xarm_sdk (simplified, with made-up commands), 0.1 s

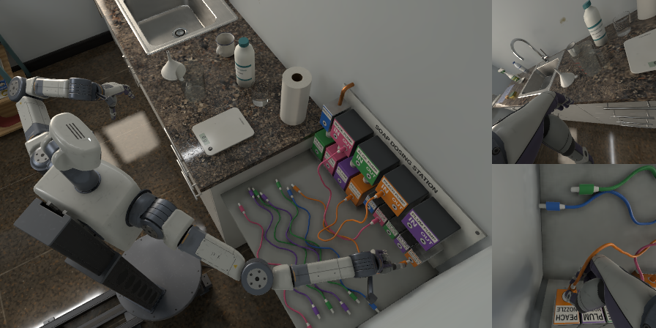R 351 -954 106, 55 -81 -22, 12 34 -93, 3, tips 16 34 124, 16 60 125, 7 46 62, -10 43 56, -22 42 51. L 402 199 272, 0 0 -100, -100 0 0, 96, tips 15 12 123, 21 -106 124, 4 -106 125, -13 -107 122, -28 -104 102. Base. Camera -152 -688 1375, 42 26 -87, 47 -88 -4
right.set_servo_cartesian([351.1, -953.9, 105.8, -103.3, 16.2, -149.4])
right.set_gripper_position(29)
right.move_thumb(16.4, 34.3, 123.7)
right.move_index(15.6, 59.7, 125.5)
right.move_middle(6.9, 45.6, 62.2)
right.move_ring(-10.0, 43.4, 55.7)
right.move_little(-21.8, 41.9, 50.6)
left.set_servo_cartesian([401.6, 198.6, 271.9, 179.9, 0.0, -89.9])
left.set_gripper_position(850)
left.move_thumb(15.1, 12.0, 123.1)
left.move_index(21.1, -105.7, 124.2)
left.move_middle(4.0, -106.2, 125.3)
left.move_ring(-12.5, -106.9, 121.5)
left.move_little(-28.1, -104.4, 102.2)
base.move(0.0, 0.0, 0.0)

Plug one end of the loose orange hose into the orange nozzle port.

right.set_servo_cartesian([351.5, -954.1, 105.5, -103.3, 16.2, -149.2])
right.set_gripper_position(2)
right.move_thumb(16.5, 44.4, 120.7)
right.move_index(17.6, 45.7, 121.5)
right.move_middle(6.9, 45.6, 62.1)
right.move_ring(-10.4, 43.0, 55.7)
right.move_little(-21.1, 41.1, 51.3)
left.set_servo_cartesian([401.4, 198.5, 271.6, 180.0, 0.0, -90.0])
